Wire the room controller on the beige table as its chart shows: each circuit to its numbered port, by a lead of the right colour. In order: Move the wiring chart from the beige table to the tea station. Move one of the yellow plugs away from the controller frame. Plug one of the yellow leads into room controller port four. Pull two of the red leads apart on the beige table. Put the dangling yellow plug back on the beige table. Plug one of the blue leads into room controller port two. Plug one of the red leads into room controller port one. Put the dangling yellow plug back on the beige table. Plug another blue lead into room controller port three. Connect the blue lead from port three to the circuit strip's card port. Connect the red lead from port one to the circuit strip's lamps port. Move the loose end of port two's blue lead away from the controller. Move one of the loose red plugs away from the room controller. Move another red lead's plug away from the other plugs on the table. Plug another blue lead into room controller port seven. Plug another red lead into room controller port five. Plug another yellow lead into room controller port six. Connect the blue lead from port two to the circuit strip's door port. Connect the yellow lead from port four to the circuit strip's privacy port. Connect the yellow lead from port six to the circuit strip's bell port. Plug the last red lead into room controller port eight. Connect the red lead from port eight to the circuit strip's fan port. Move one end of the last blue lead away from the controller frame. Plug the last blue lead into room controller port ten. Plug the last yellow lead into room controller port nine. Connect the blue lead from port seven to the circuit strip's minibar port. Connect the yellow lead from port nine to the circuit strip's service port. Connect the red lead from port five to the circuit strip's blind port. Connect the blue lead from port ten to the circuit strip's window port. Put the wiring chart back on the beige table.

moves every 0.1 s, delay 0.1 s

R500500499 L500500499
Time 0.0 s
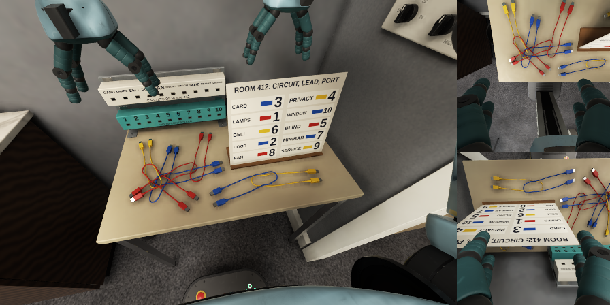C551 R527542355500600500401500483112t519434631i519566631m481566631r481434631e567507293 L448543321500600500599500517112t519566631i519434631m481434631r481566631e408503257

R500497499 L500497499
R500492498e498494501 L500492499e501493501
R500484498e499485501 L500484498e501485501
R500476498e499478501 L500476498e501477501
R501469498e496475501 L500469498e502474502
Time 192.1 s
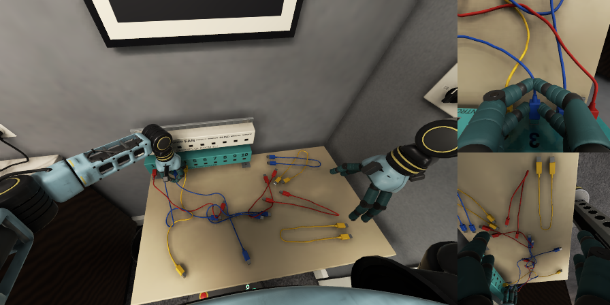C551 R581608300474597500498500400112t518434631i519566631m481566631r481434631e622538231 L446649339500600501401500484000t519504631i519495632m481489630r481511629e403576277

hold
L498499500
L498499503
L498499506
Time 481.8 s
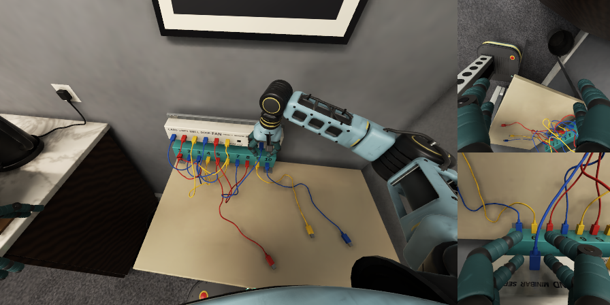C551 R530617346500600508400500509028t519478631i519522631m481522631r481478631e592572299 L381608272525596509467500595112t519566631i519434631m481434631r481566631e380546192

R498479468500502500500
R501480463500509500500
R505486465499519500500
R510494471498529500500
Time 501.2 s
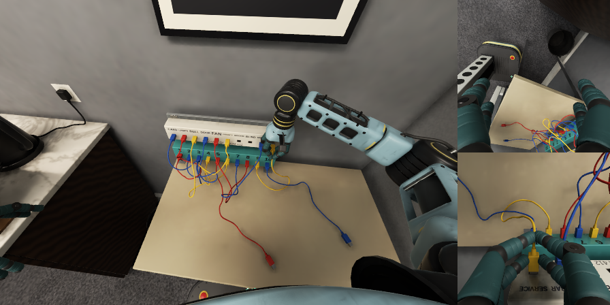C551 R539617344500600501401500513000t518497631i519507632m481513630r481487631e598572295 L381607272525596509467500595112t519566631i519434631m481434631r481566631e380546192

R503500511t501526481
R503500512
Rm500462474
R502501504t500526482
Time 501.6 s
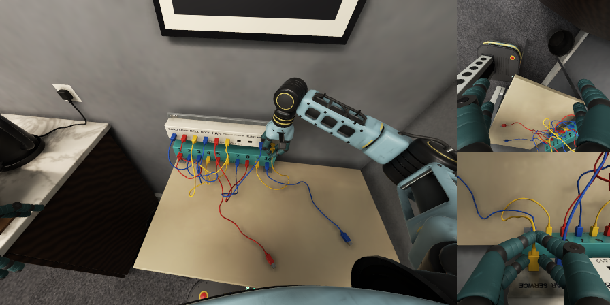C551 R539617346500600501401500513000t519498630i519507632m481512630r481487631e596572297 L381608273525596509467500595112t519566631i519434631m481434631r481566631e380546194

R501501500
R501501499
hold
hold
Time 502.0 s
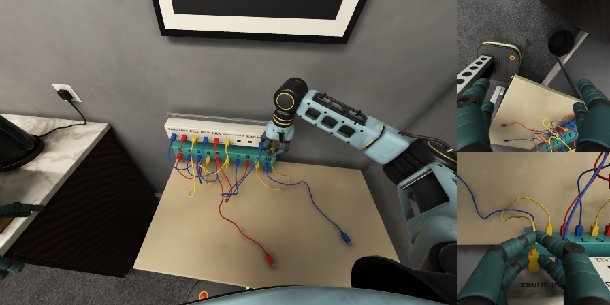C551 R539617345500600501401500513000t518498630i519507632m481512630r481487631e597572296 L381608272525596509467500595112t519566631i519434631m481434631r481566631e380546193

R501500500
hold
R501500499
hold
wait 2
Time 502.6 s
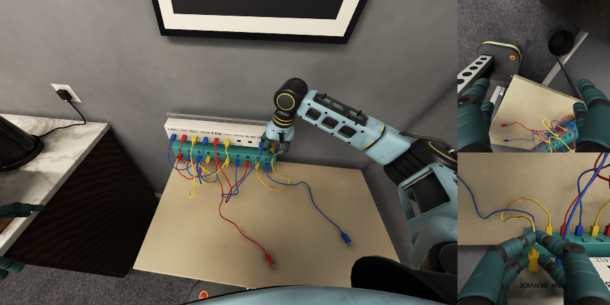C551 R539617345500600501401500513000t518498630i519507632m481512630r481487631e597572295 L381608272525596509467500595112t519566631i519434631m481434631r481566631e380546192

hold
R501500500t500519487i500467475m500469480r500532480
Rt500501496i500489491m500487493r500513493
R501499500t500484500i500510498m500505500r500495499
Rt500482501i500515500m500509501r500492500
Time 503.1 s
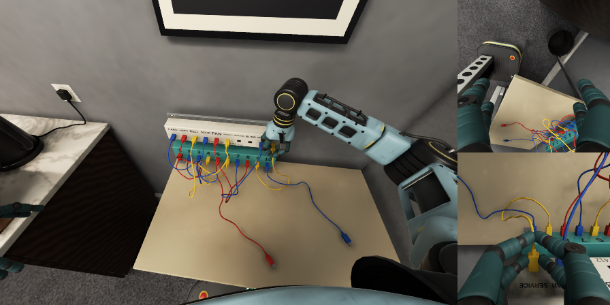C551 R539617345500600501401500513000t518493629i519507629m481514630r481485630e597572295 L381608272525596509467500595112t519566631i519434631m481434631r481566631e380546192

R501499500t500486502m500510501r500491501
Ri500509501m500507501r500494501
Rm500503500r500498500
Rm500500501
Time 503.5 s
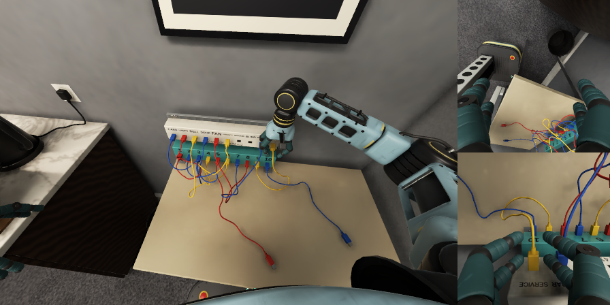C551 R539617345500600501401500513026t518479631i519521631m481522631r481478631e597572295 L381607272525596509467500595112t519566631i519434631m481434631r481566631e380546192

R501499499m500499500
R501498499
R500495495
R499491489
R498485477
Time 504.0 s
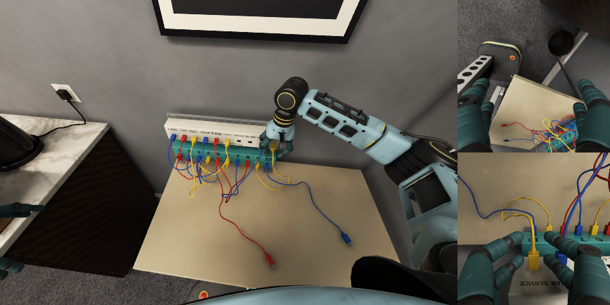C551 R539616344500600502401500513027t518479631i519521631m481521631r481478631e598572295 L381608272525596509467500595112t519566631i519434631m481434631r481566631e380546192

R496480465500502500500
R495482458500511500500
R493490456499521500500
R492500458499531500500
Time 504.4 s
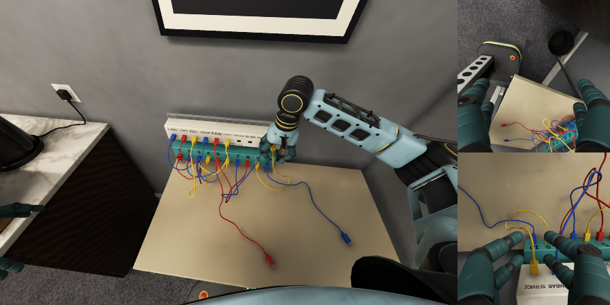C551 R537610331501600502403500524027t518479631i519521631m481521631r481478631e601571292 L381607272525596509468500595112t519566631i519434631m481434631r481566631e380546192

R491507460498537500500
R491512461498541501500
R491516462499542501500
R492520463499542501500
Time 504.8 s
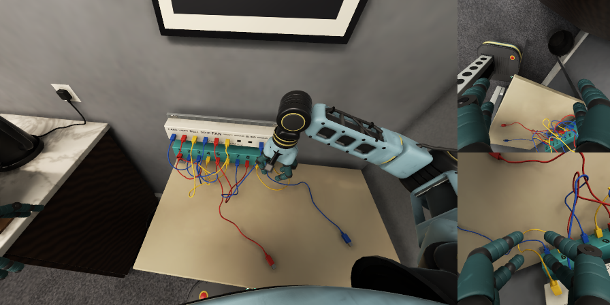C551 R534613318501600501424500565027t518479631i519521631m481521631r481478631e603574290 L381608272525596509467500595112t519566631i519434631m481434631r481566631e380546192

R493523464499542501500
R493525464499542501500
R494526465499542501500e502511491
R495527465499542501500
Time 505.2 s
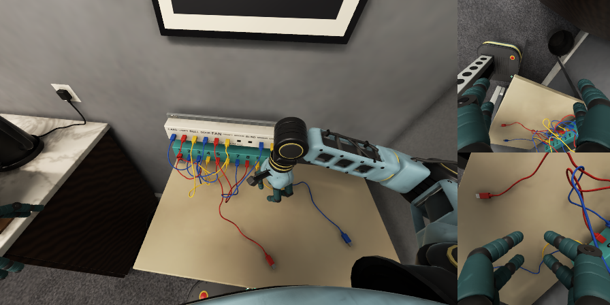C551 R531622306501600500464500593027t518479631i519521631m481521631r481478631e604579287 L381608272525596509467500595112t519566631i519434631m481434631r481566631e380546192

R496528466500542501500
R496528467500542501500
R495528469500542501500
R494528472500542501500
